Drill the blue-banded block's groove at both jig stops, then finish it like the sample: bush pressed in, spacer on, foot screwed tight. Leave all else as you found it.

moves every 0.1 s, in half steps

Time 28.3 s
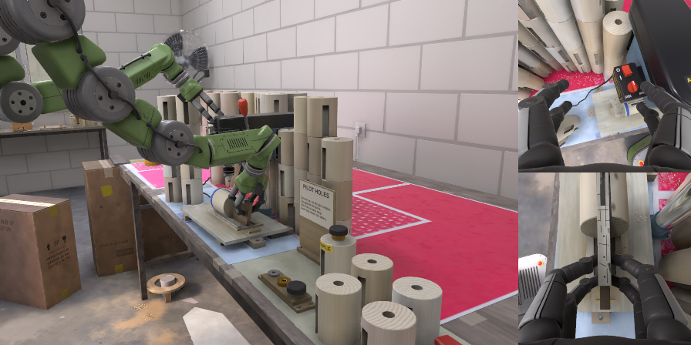C512 R486593553476586544587500549004t518490644i518510644m482510644r482490644e447529470 L462527611562577517525502403104t518560646i518440647m482440646r482560646e374502543

L576498530496486498500
L563498524499488498500
L547500518500492500500
L525500510500496500500
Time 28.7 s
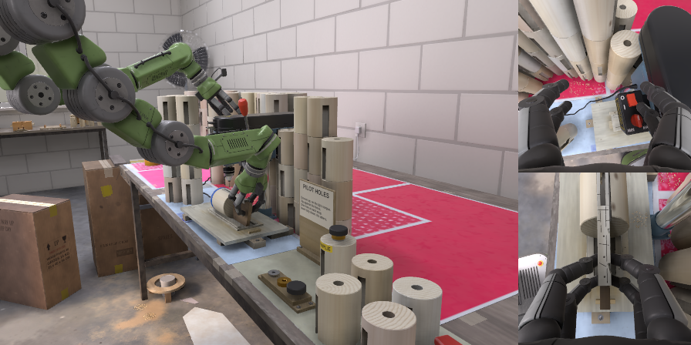C512 R486593553476586544587500549004t518490644i518510644m482510644r482490644e447529470 L474526615561577520532500405104t518560646i518440647m482440646r482560646e384495548

L507500503502498499500
hold
hold
hold
hold
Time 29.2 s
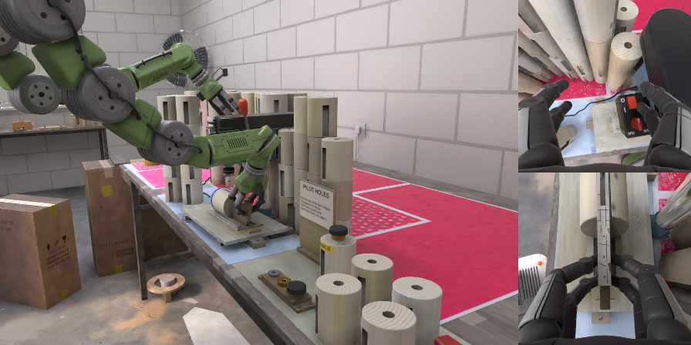C512 R486593553476586544587500549004t518490644i518510644m482510644r482490644e447529470 L475526616561577521533500406104t518560646i518440647m482440646r482560646e385495548

L498502501
L498502504
hold
L498500501
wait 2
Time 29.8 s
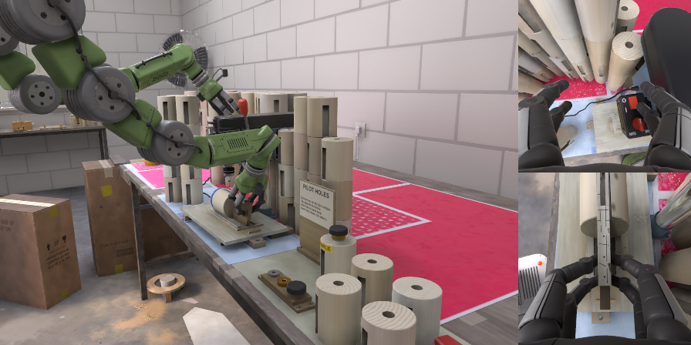C512 R486593553476586544587500549004t518490644i518510644m482510644r482490644e447529470 L475526616561577521533500405104t518560646i518440647m482440646r482560646e385495548

R498498501t500520488i500469481m500469481r500531481
Rt500501500i500499500m500499500r500501500
R497498499t500499500i500501500m500501500r500499500
Rt500499500
Rt500499500i500501500m500501500r500500499
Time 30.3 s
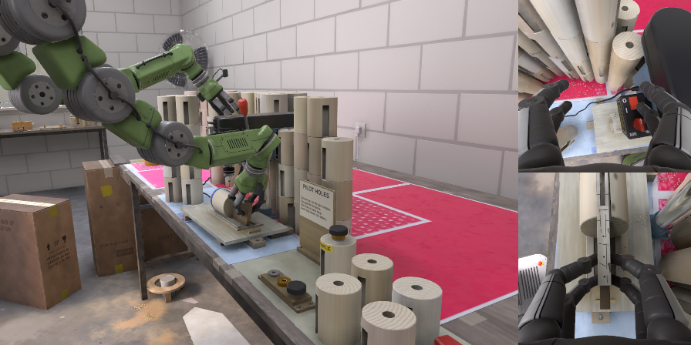C512 R486593553476586544587500549009t518487645i518513645m482513645r482487645e447529470 L475527617561577521533500405104t518560646i518440647m482440646r482560646e385495548

R499494498t500498500i500501500m500501500r500499500
R504474488t500490501i500510501m500510501r500490501 L498498497
R510452475t500488501i500513501m500513501r500487501
R513438465504500500500t500491501i500510501m500510501r500489501
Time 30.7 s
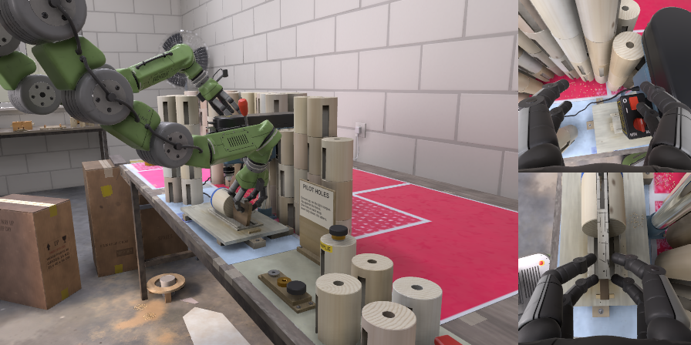C512 R487589552476586544588500548020t518481645i518517646m482517646r482483645e447530468 L475527617561577521533500405104t518560646i518440647m482440646r482560646e384495548

R513428461511500502500r500495501
R510416453521498503500
R507408448530498502500
R505406445535498504500
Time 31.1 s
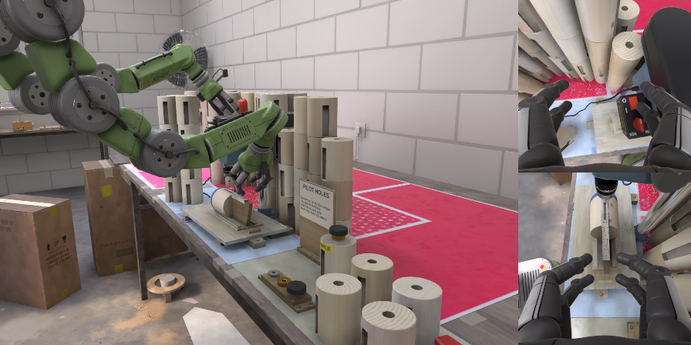C512 R490570541475579557587493548033t518475646i518525646m482525646r482475647e445533459 L475527616561577521533500405104t518560646i518440647m482440646r482560646e385495548

R504404447538498504500e493518452 Le504496502
R504400457538498504500e498512459
R504398469538500504500e502502470 L497502499
R504394488538500504500e507494481 L497514499e502510503
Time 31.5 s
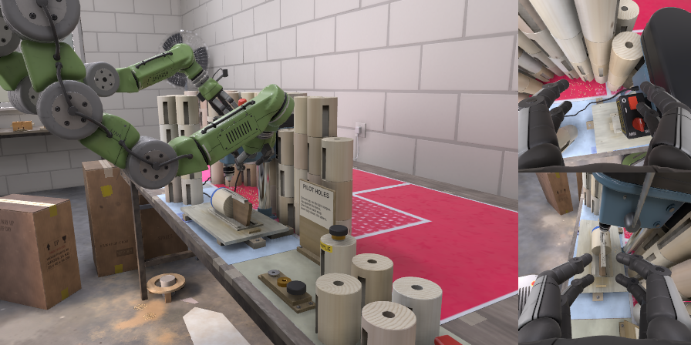C512 R491548533474559576588482544033t518475646i518525646m482525646r482475647e443536450 L475527616561577521533500405104t518560646i518440647m482440646r482560646e384494548

R500394504537498502500e512492492 L497528499e502518503
R499396517534498502500e515492502 L497532499e501518502
R496398527534498502500e512492504 L497528499e501514502
R494408535533498503500 L496520498
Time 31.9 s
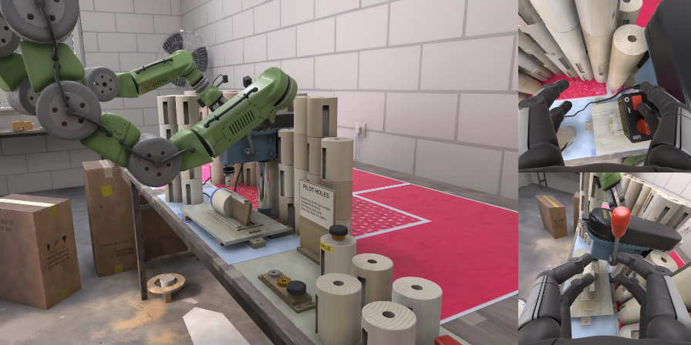C512 R491525536473537589588472539033t518475646i518525646m482525646r482475647e445534449 L475532617561576521533500405104t518560646i518440647m482440646r482561646e384498548

R492426543525500503500 L499510498
R488460548515500502500 L499498498r500498501
R488490548508500502500 L499484498501500502500
R487506544 L500470500r500498501
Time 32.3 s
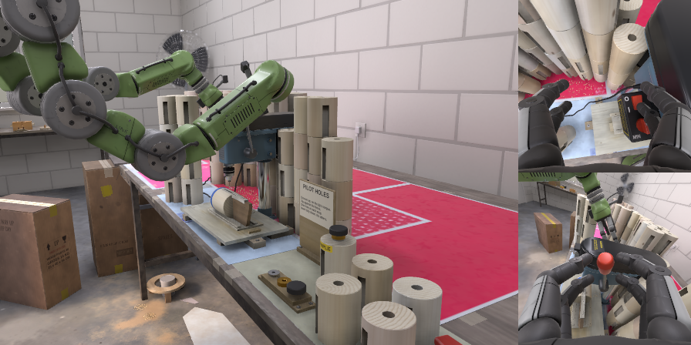C512 R489515547471525592588469536033t518475646i518525646m482525646r482475647e446532453 L475531616561577521533499405104t518560646i518440647m482440646r482560647e384497548

R485508533 L499466498r500499500
R489504516 L495476496r500501500
Lr500501500
hold
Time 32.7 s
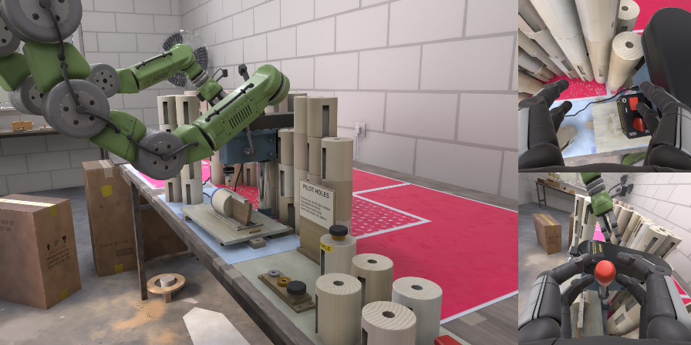C512 R487516551472525593588468536033t518475646i518525646m482525646r482475647e446533455 L475527616561577521533500406104t518560646i518440647m482440646r482560647e384495548

hold
hold
hold
hold
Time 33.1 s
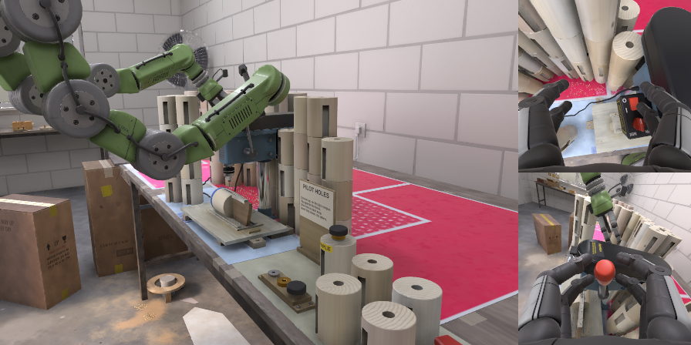C512 R487517551472525593588468535033t518475646i518525646m482525646r482475647e446533455 L475527617561577521533500406104t518560646i518440647m482440646r482560647e385495548

L498496497
hold
hold
hold
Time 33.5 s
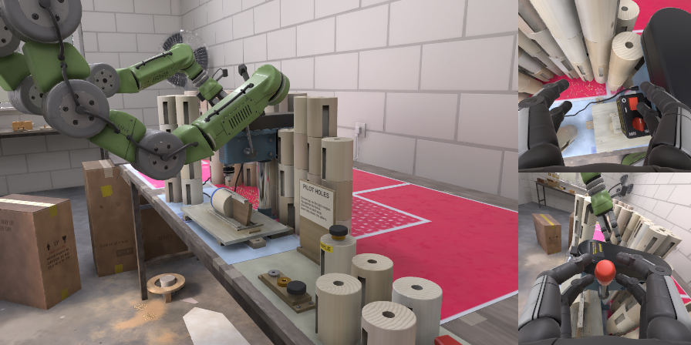C512 R487516551472525593588468535033t518475646i518525646m482525646r482475647e446533455 L475526616561577521533500406104t518560646i518440647m482440646r482560647e385495548

hold
hold
R482506490506500484500 L468500487
R464516480514500470500 L439504475
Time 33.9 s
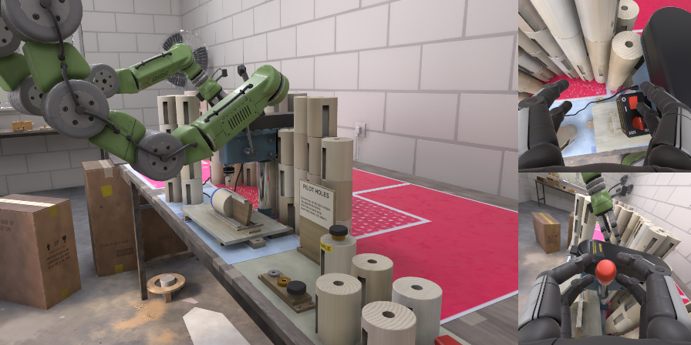C512 R487517551472525593587467535033t518475646i518525646m482525646r482475647e444534454 L475526616561577521533500405104t518560646i518440647m482440646r482560647e383496547

R456520476519500467500 L415506467
R456520476519500467500 L403506462
R460526478518500469500 L400516462498500501500
R464530480518498469500 L406530465
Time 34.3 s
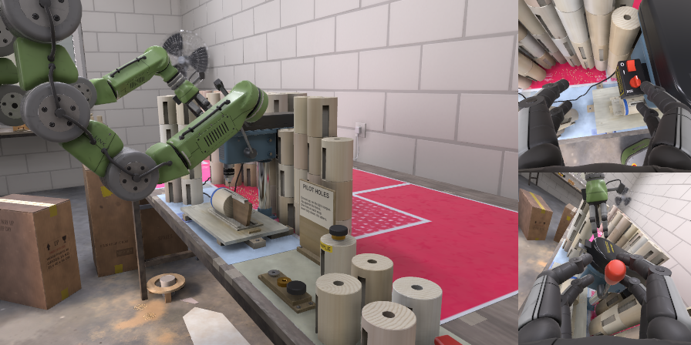C512 R477522546478518596574439528034t518475646i518525646m482527647r482475647e432542446 L453529608561576521533500406104t518560646i518440647m482440646r482560647e369505537

R467534481517498468500m500497500 L426554473498498504500
R469536482517500468500m500496500e475510483 L447580484497494507500e468544468
R471538485517500468500 L469596492497492507500
R471542485520500468500m500495499 L485602498496492505500
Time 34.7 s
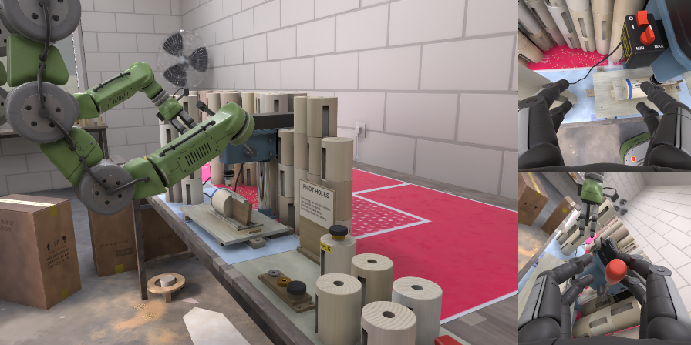C512 R471529542481510598557420519034t518475646i518525646m482527647r482475647e422546440 L441545604558579522536500407104t518560646i518440647m482440646r482560647e361514530

R474544486520500468500m500495499 L491602501499494506500
R477544486517500468500 L494602502499494506500
R481546488517500468500m500494498 L502598503498494504500
R484546489517500468500 L513594506499494503500
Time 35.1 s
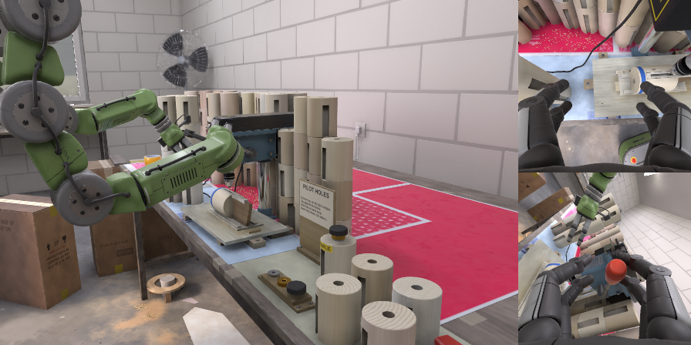C512 R466539540483500598535407506034t518475646i518525646m482527647r482475647e414549435 L441567605554581523541499409104t518560646i518440647m482440646r482560647e361521529

R487548491517500468500 L524588508499496503500
R488548493517500468500m500494499 L531582511
R492550495519500467500 L536576512
R495552496519498467500 L541570512
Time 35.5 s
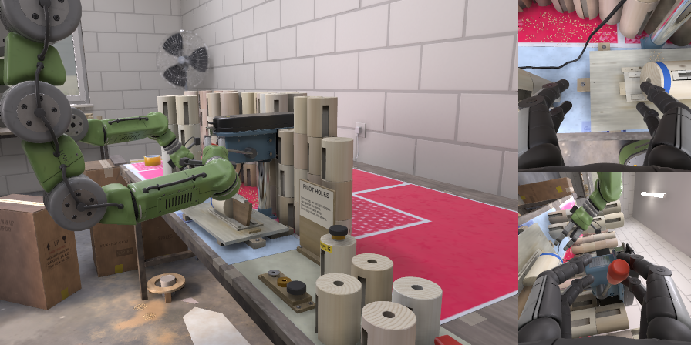C512 R464549539482491598511401493035t518475646i518526647m482529647r482475647e413550434 L447586608552582523542499409104t518560646i518440647m482440646r482560647e366524534

R498554497517498468500 L535558511
R502554499517500468500i500498500m500489497 L526544507
R503554501517500468500i500497500m500488497 L514522503
R507552503516500469500m500487497 L504504500
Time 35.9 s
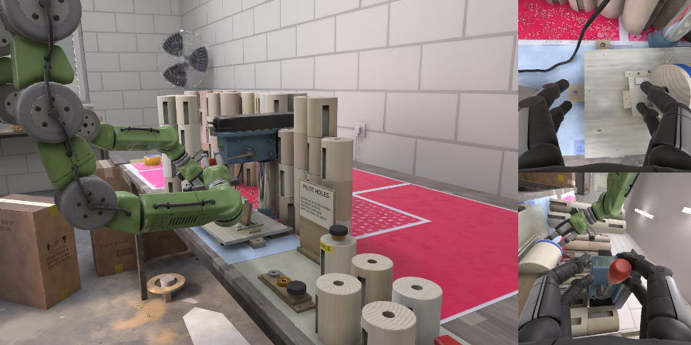C512 R465559539478482596487403479036t518475646i518527647m482529648r482475647e417551437 L453596610552582524542499409104t518560646i518440647m482440646r482560647e372525538

R508542502513500475500i500496499
R506532501510500482500i500496499m500486496
R503518501505500490500m500486496
Ri500495499m500484496
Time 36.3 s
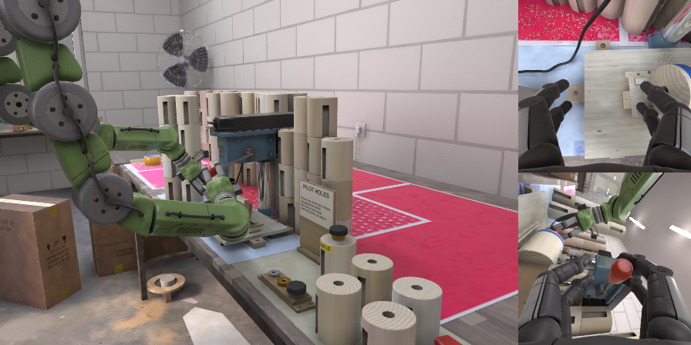C512 R466565540476477594473408471038t518475646i518529647m482531648r482475647e423550440 L453596610552582524542499409104t518560646i518440647m482440646r482560647e372525538

R499510498i500493498m500482495
Ri500492499m500481495
Ri500491498m500480494
Ri500490498m500479494
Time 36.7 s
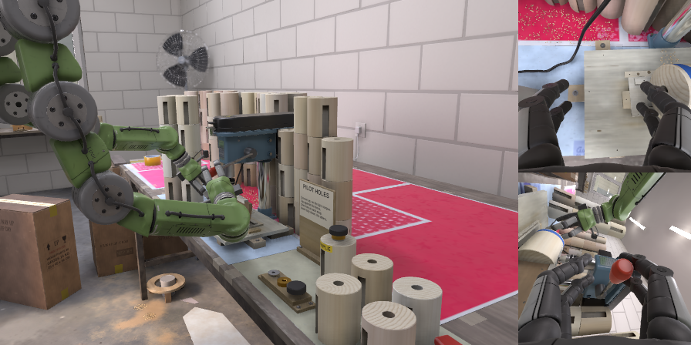C512 R466565540476477594473408471038t518475646i518529647m482531648r482475647e423550441 L453596610552582524542499409104t518560646i518440647m482440646r482560647e372525538

Rm500478493 L503500501
Ri500489498m500477493
Ri500489498m500477493 L503500501
Ri500489498m500476493
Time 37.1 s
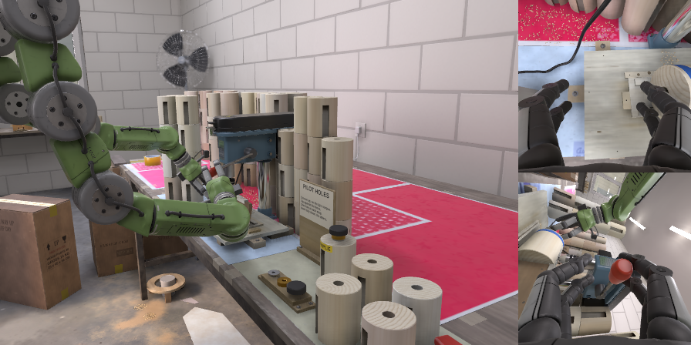C512 R466565540476477594473408471036t518475646i518528647m482530647r482475647e423550441 L453596610552582524542499409104t518560646i518440647m482440646r482560647e372524539

Ri500488497m500475492
hold
Rm500474491
R500510496497498502500m500474491
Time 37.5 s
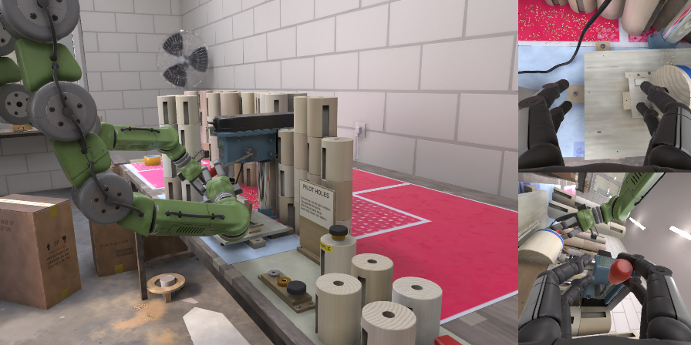C512 R466565540476477594472408471035t518475646i518526647m482529647r482475647e423550441 L453596610552582524542499409104t518560646i518440647m482440646r482560647e372524539

R494494494490498514500i500489497m500473491
R490476492484498527500m500473491
R490462492483500532500i500492498
R492456491483500532500i500499500
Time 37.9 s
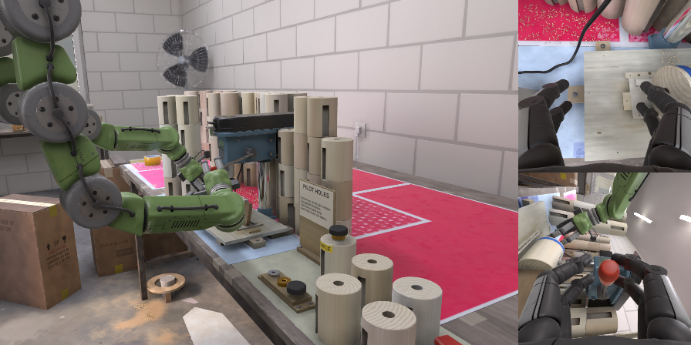C512 R465561539477482596484404478026t518475646i518517644m482518645r482475647e417551437 L454597610552582524542499409104t518560646i518440647m482440646r482560647e372524539

R495452492484500531500i500506502m500489495
R497450495484500531500i500509502m500496498
R499450498483500532500i500508502m500501500
R503450501483500532500m500504502
